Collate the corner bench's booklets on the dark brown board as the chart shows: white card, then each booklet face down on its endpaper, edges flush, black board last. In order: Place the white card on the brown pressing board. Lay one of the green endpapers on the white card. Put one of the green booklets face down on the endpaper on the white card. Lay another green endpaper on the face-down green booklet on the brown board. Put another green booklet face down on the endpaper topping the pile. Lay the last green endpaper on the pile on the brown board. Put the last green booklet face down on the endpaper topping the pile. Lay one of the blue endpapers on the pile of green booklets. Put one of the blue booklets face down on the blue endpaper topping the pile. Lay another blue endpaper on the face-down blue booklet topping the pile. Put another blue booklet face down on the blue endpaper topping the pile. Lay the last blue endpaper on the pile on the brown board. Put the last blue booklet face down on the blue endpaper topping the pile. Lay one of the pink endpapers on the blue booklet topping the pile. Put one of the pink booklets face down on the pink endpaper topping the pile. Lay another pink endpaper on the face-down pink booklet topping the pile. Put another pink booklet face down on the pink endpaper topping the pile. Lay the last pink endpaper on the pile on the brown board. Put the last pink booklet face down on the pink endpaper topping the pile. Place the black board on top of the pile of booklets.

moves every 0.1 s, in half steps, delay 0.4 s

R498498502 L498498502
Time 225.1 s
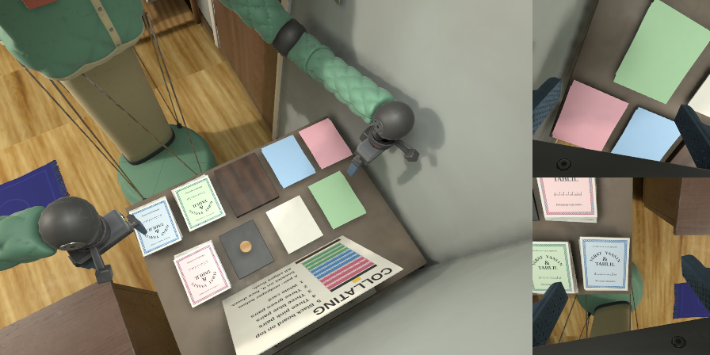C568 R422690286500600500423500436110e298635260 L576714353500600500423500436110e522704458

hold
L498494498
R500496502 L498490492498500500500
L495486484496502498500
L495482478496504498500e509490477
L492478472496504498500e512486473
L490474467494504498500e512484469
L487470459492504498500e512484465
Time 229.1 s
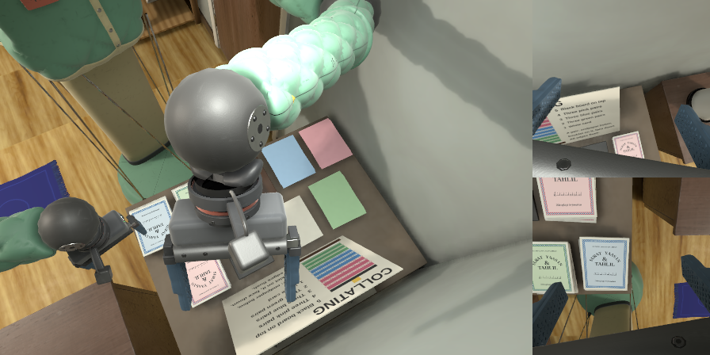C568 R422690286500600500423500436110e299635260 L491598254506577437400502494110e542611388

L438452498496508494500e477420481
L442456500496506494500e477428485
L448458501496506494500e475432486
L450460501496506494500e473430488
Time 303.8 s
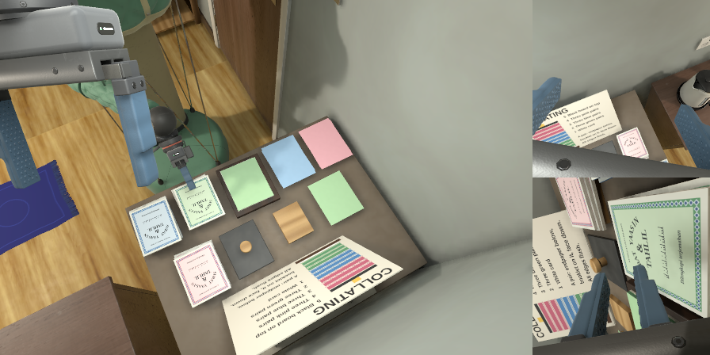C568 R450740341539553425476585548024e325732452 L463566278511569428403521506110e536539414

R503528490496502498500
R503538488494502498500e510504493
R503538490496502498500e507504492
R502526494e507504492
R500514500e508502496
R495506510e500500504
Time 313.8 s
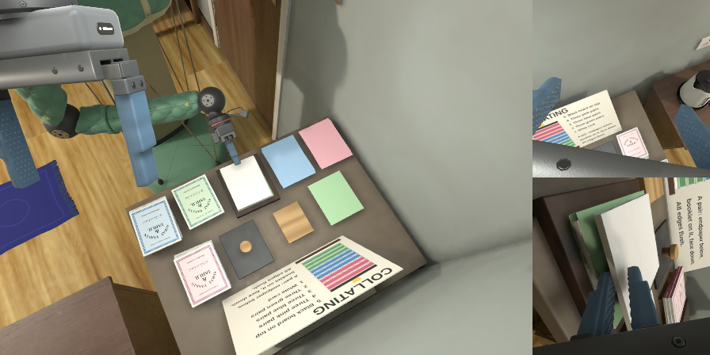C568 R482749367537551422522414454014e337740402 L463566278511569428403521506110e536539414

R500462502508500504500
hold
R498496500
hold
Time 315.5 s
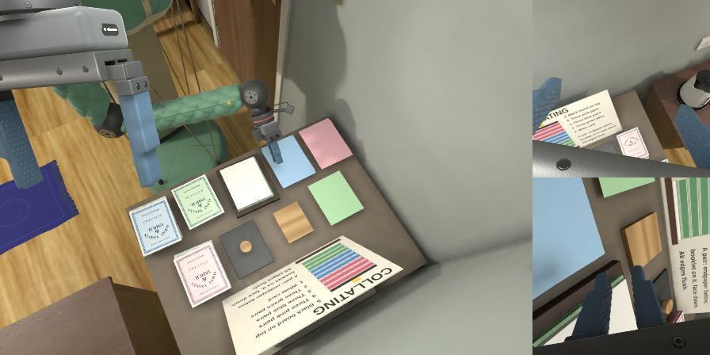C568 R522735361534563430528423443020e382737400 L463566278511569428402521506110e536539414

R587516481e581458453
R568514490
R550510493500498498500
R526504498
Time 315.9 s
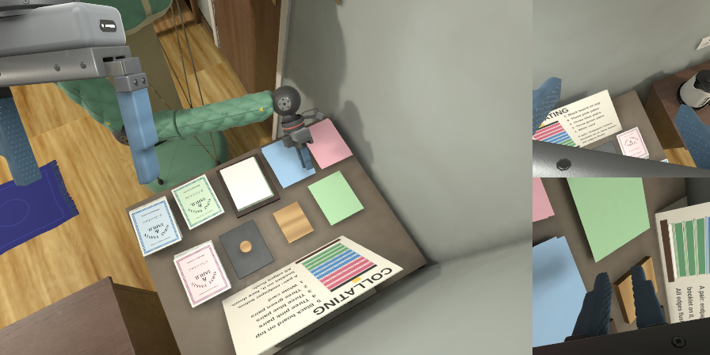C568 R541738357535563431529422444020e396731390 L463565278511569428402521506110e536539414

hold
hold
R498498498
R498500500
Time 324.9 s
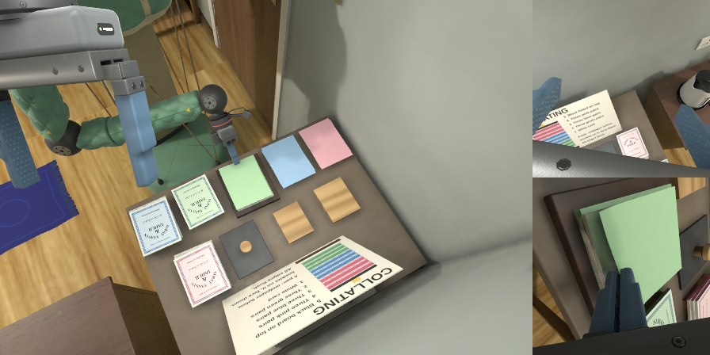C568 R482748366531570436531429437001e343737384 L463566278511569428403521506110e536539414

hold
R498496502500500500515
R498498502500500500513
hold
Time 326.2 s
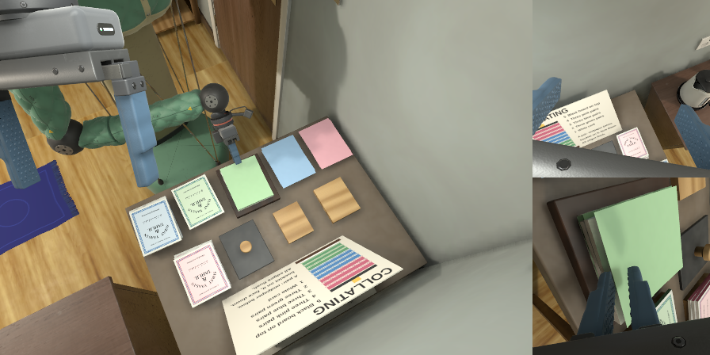C568 R482748367530571436530429436014e344738385 L463566278511569428403521506110e536539414

R502446498490500495500
R500464500
R500484502
R500496502
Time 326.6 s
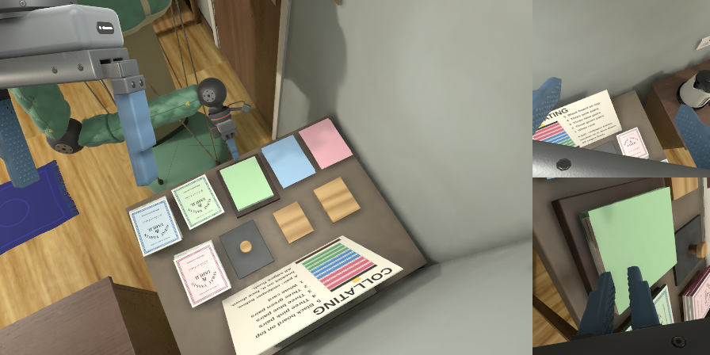C568 R481742369532568433529426439014e344738385 L463566278511569428403521506110e536539414

hold
R496498500500502498510
R488498499505514484500
R478496495512530467500e476506538
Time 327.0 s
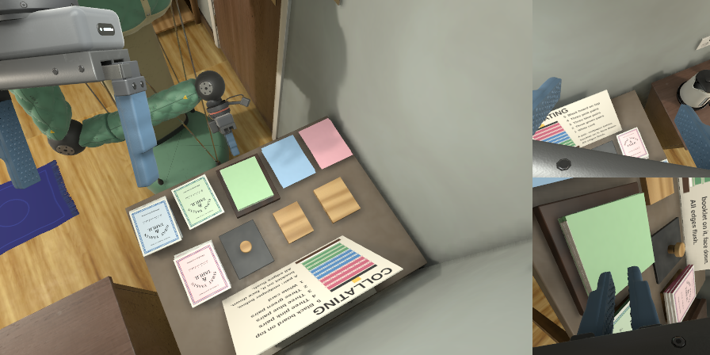C568 R482736369533565431527424441014e345738385 L463566278511569428403521506110e536539414

R470496494517542451500e468508558
R465496492521548443500
R459496490524554436500
R457494487526558430500
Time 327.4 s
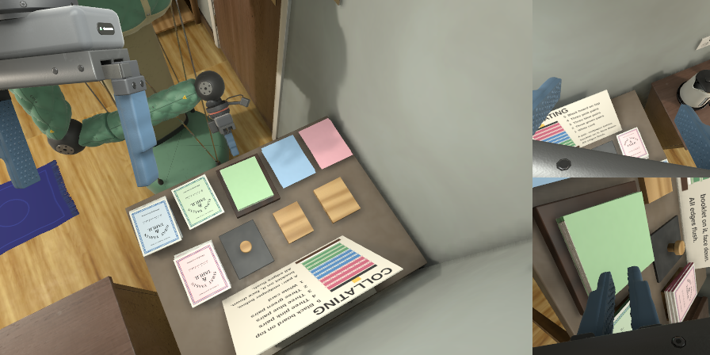C568 R481736368533564431522423439022e344738386 L463566278511569428402521506110e536539414

R457496487528558428500e460496601
R457496489528558426500e464492600
R457496489528558428500e470488600
R457500489528556428500e476486602
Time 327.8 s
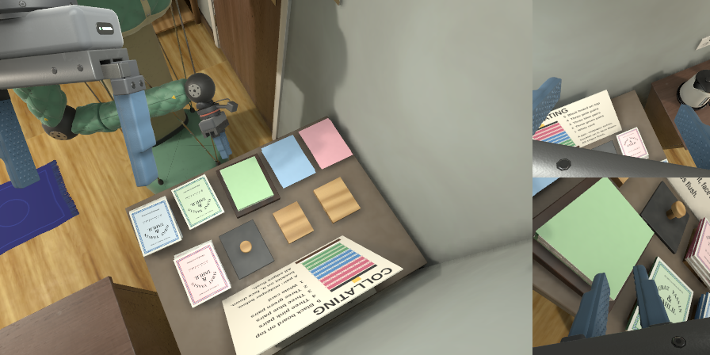C568 R473735366534562429463440430024e332739408 L463566278511569428403521506110e536539414

R457502489528554428500e480482601
R457508489528554428500e486478605
R457514489530554426500e491472607
R457518489528552428500e487474579
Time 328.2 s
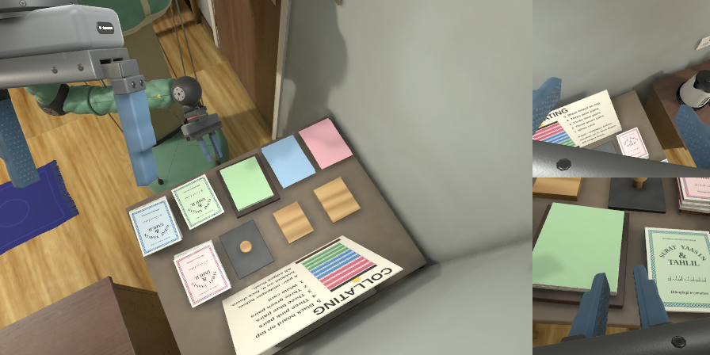C568 R465735363536559427419480444024e326738424 L463566278511569428403521506110e536539414

R459522488528550430500e474482540
R459526488528548428500e469486516
R461526488528546430500e473486522
R461528488528544434500e475486524
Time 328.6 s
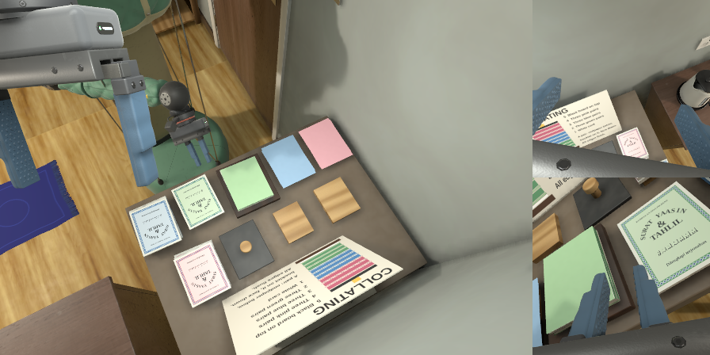C568 R456738360537555426410542486024e320731451 L463566278511569428403521506110e536539414

R465524492524538440500e479488513
R472520494519532451500e485490513
R482512497514520467500
R492504498507510486500
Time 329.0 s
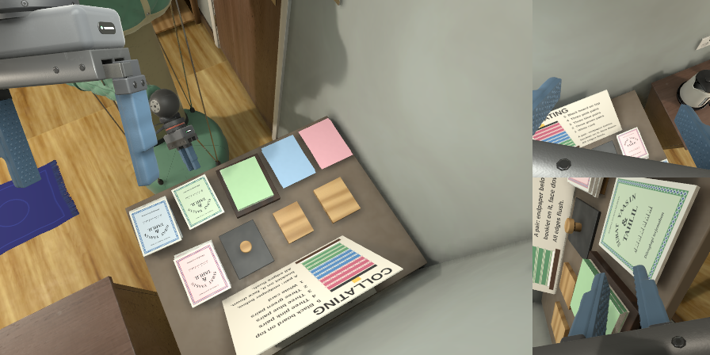C568 R448743357538552424444579525024e313727457 L463566277511569428402521506110e536539414

hold
R500498502
hold
R498500500498498498500
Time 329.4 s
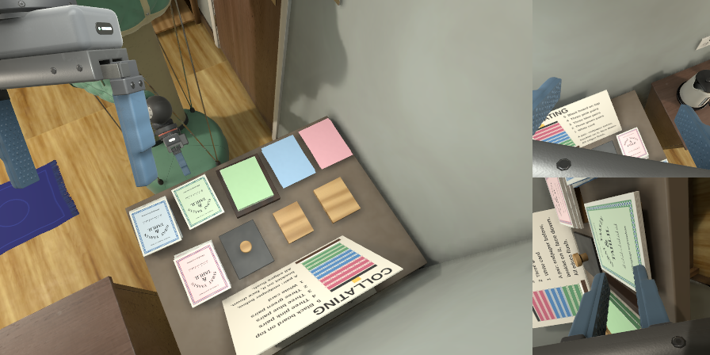C568 R443747355539550423475586544024e311725460 L463566278511569428403521506110e536539414

R498506492496496498500
R495514488496496498500
R495520486496496496500
R495524490496496498500e491506479
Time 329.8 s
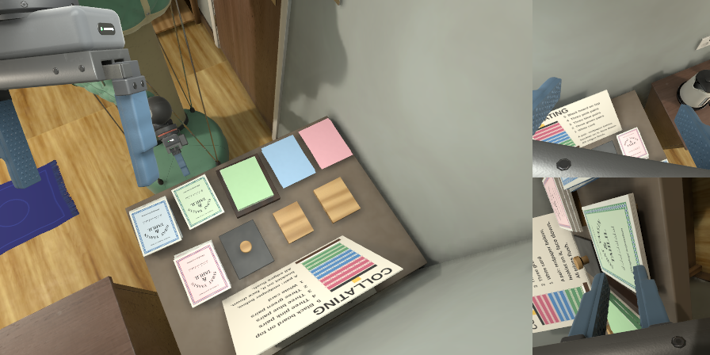C568 R443747355539550423477586545024e311725460 L463566278511569428402521506110e536539414

R498526496e497506484
R502520500e505506490
R504514498e509508491
R506506494e511510485
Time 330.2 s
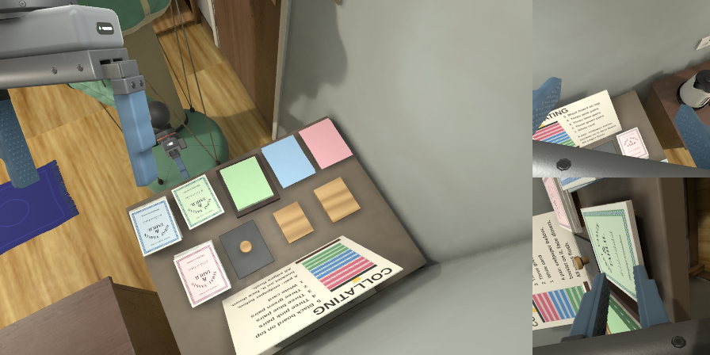C568 R442750353542548423477588542024e309725458 L463566278511569428403521506110e536539414

R507500486e513512479
R507498486e513512477
R504498492
hold
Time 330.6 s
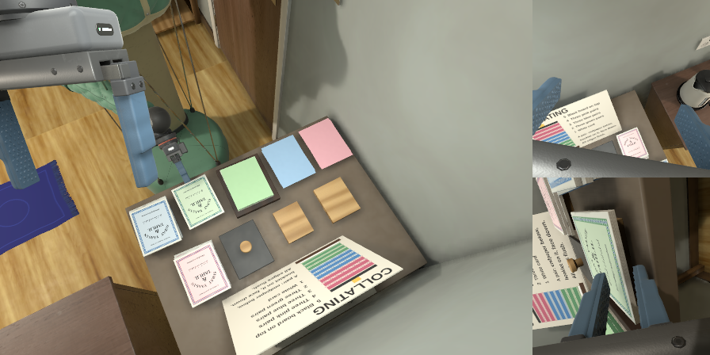C568 R442756351543547423477588541024e309726456 L463566278511569428403521506110e536539414

hold
hold
R502482502492500495500
R502468500483500489500
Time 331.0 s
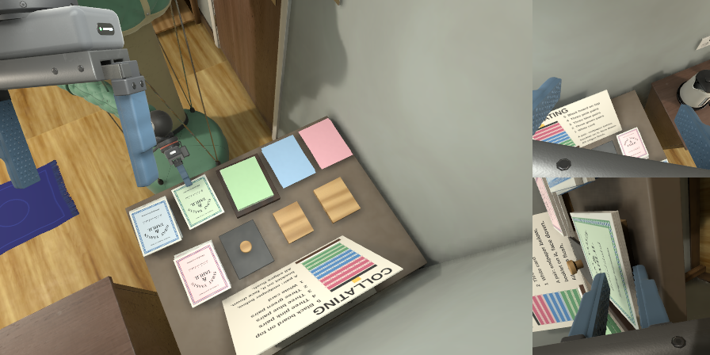C568 R444756349543547423477588541024e310727454 L463566277511569428403521506110e536539414

R500462500479500489500e510494525
R500468500481500491476
R500480500490500495500
hold
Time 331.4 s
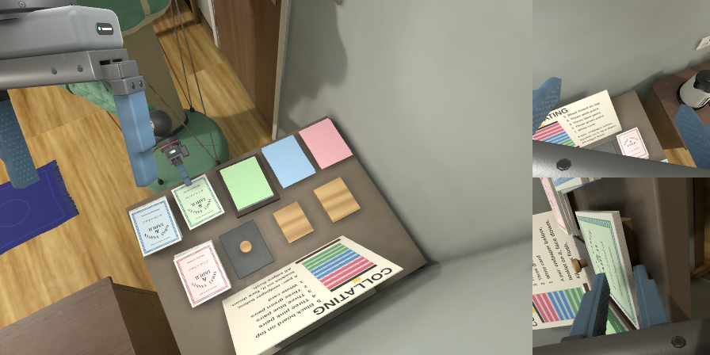C568 R444753349544541420480591536024e311726457 L463566277511569428403521506110e536539414

hold
R500494502
R504474504496498506500
R508448504491494513500e496508470
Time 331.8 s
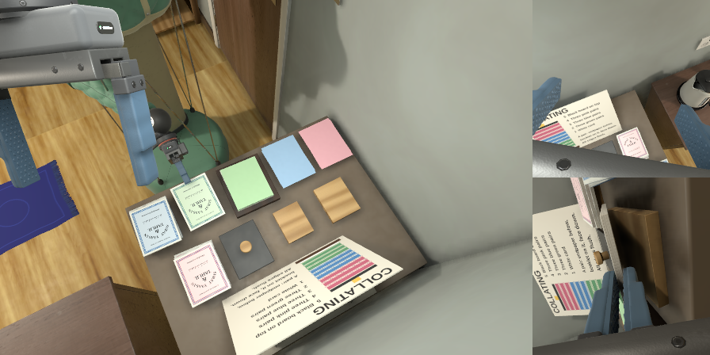C568 R444748348546533417484595528006e311725461 L463566278511569428403521506110e536539414

R510426503483492519500e491512454
R514418503478488527500e493518444
R523430509472486538500e498522438
R529444510469482548500e506524430
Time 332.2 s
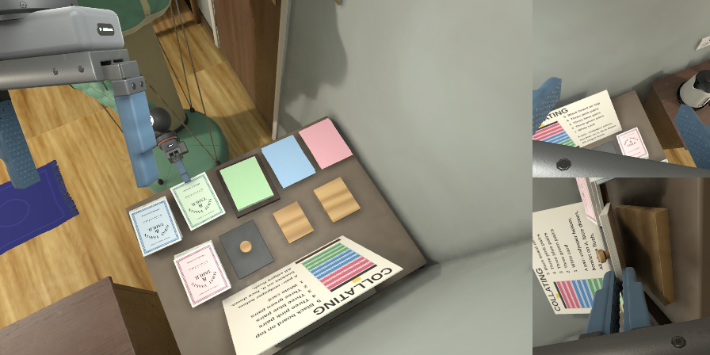C568 R445745349546532417481595527005e311725461 L463566278511569428402521506110e536539414

R537454516462478564500e513526417
R543458519455476577500e520528409
R550464523451474585500e530528406
R552468525450472591500e538528405
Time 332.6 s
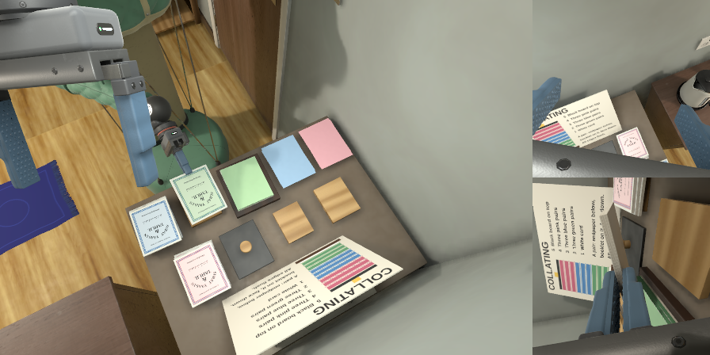C568 R449730350546529416454589505005e309729448 L463566278511569428403521506110e536539414

R550476523451474589500e543524413
R548484523451474587500e545520419
R545496521453474585500e543516425
R541508520455476585500e542514429
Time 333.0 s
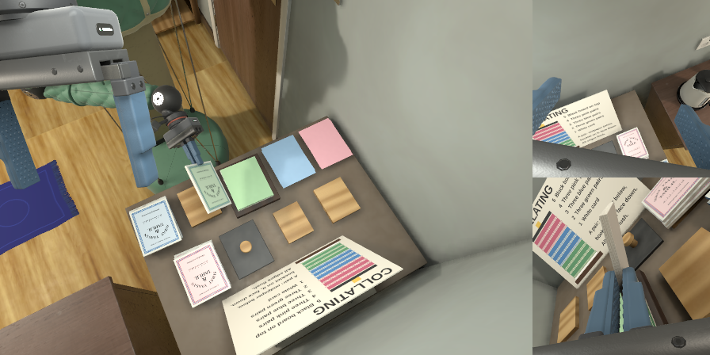C568 R459722354545527415415543469005e314734430 L463566277511569428403521506110e536539414

R541518520453476589500e544510429
R541526520454476591500e544508431
R541530520455476589500e544506437
R541532520455476587500e545504443
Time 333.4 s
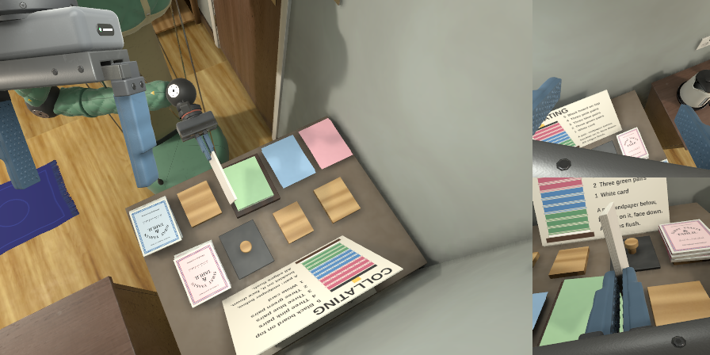C568 R467721358544525414415482451005e320737419 L463566278511569428403521506110e536539414

R537532518459478581500e541504449
R531532516462482572500e539502456
R523526513471486556500
R519518511479488543500
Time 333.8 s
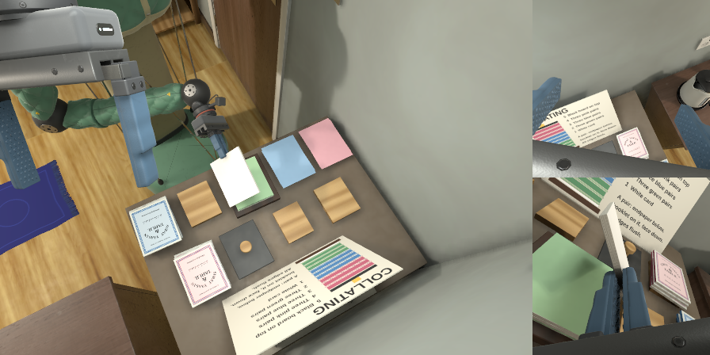C568 R477728362543524413462417459005e329739403 L463566277511569428403521506110e536539414

R510508507489494525500
R502502504496498508500
hold
hold
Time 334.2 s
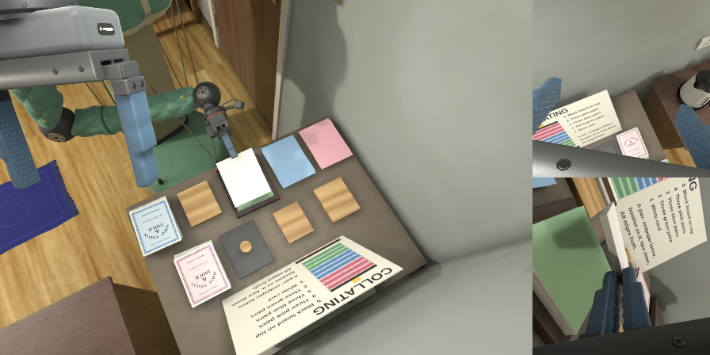C568 R482734364542522412506403478005e335739396 L463566278511569428403521506110e536539414

R500512502494500496500
R500528504490500495500
R498538504488500495500
R498538504490500497500
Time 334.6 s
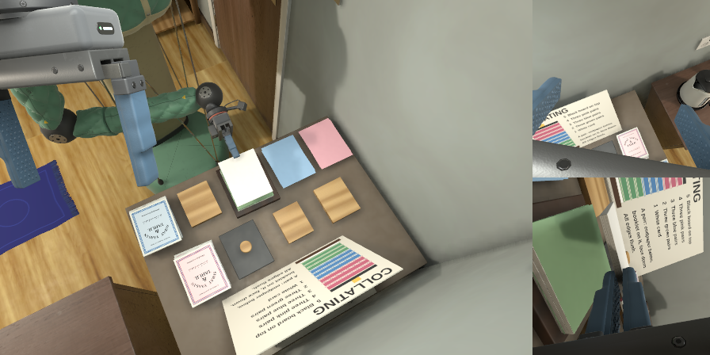C568 R483735365542523412510403479005e336739396 L463566278511569428403521506110e536539414

R498532504
R498524502498500498500
R498512502e505500490
hold
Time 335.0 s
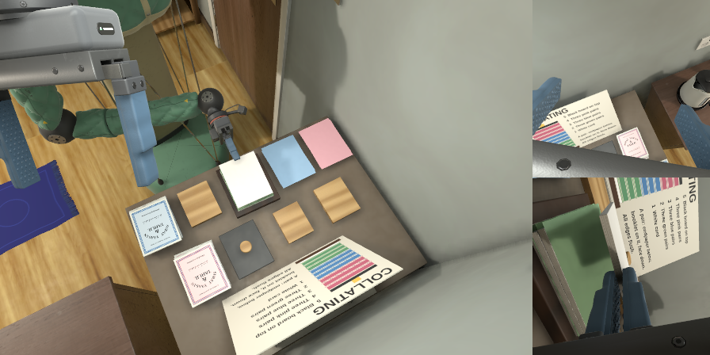C568 R483741365543516411507401486005e335739395 L463566278511569428403521506110e536539414

hold
hold
hold
hold
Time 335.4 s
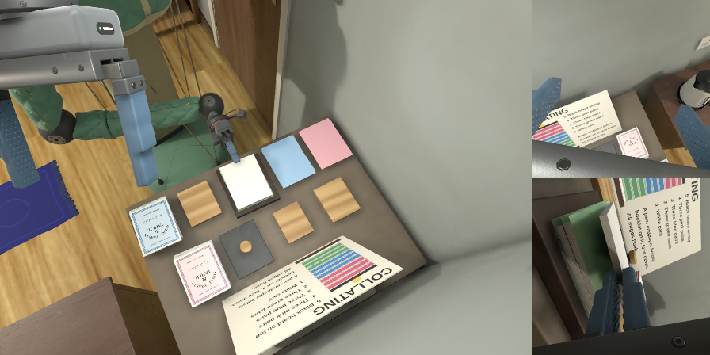C568 R483746365543514411506401488005e334739394 L463566278511569428403521506110e536539414

hold
hold
R500498502500500500515
R500498502500500500509
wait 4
R498498500502500502500
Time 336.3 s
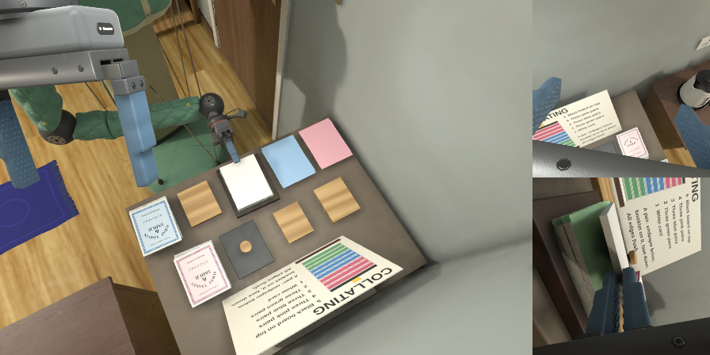C568 R483746365543514411506401488019e335739394 L463566278511569428403521506110e536539414

R498500502516500507500
R498502504533500514500
R498502506543500521500
R496504508546500523500
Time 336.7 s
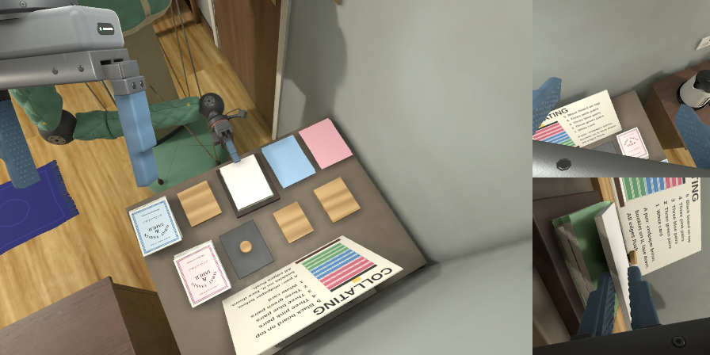C568 R483746365543515411506401487014e335739394 L463566278511569428403521506110e536539414

R495500516535500516500
R491492521523500509500e513502511
R493472516516500507500
R496454508519500509500
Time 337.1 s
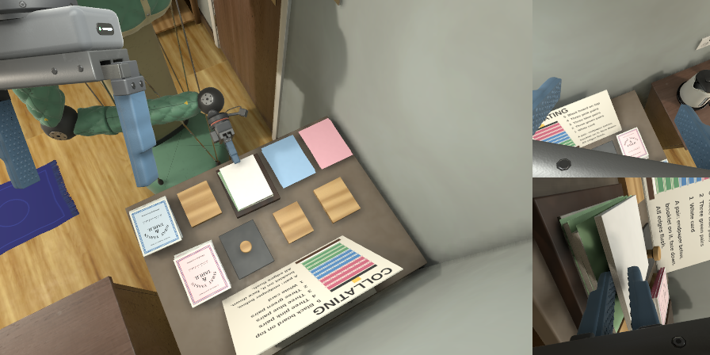C568 R482747366539544419519410461014e336739401 L463566278511569428403521506110e536539414

R498440502519500509500
R498440500514500507500
R500460502508500504500
hold
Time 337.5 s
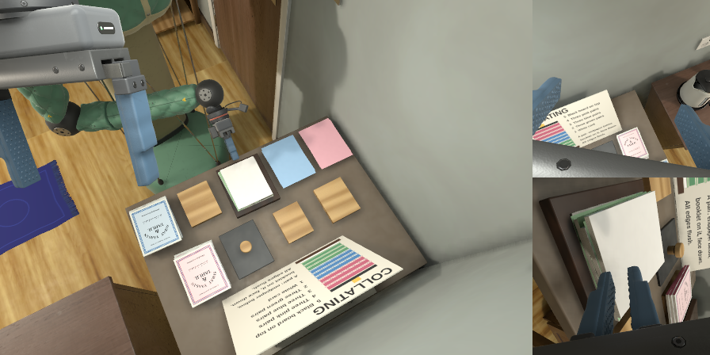C568 R481742369535558427525419448014e339740404 L463566278511569428403521506110e536539414

hold
hold
hold
R524496499514496503540
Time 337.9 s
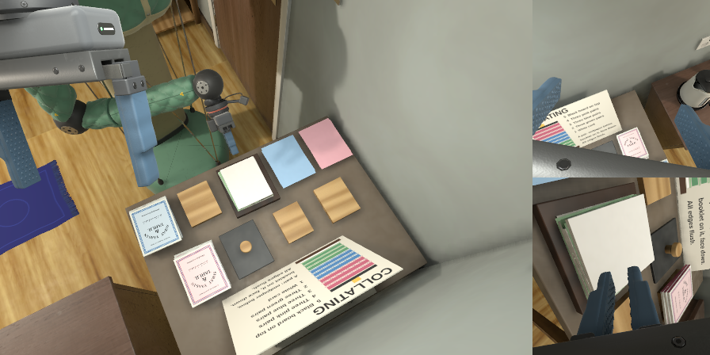C568 R481734369533565431528424442014e343740405 L463566278511569428402521506110e536539414

R550496497530492506540
R570494496545490509540
R576496495551488509540
R580494495553488509540
R578494495551488507540
